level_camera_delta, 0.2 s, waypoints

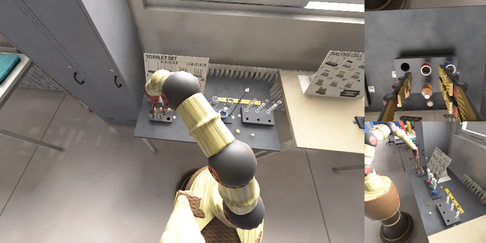R -162 899 478, 1 100 0, -99 1 10, 55. Base. Camera 1736, 0 91 41, 100 0 0

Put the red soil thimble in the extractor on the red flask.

R500501501500500501500 B500500500
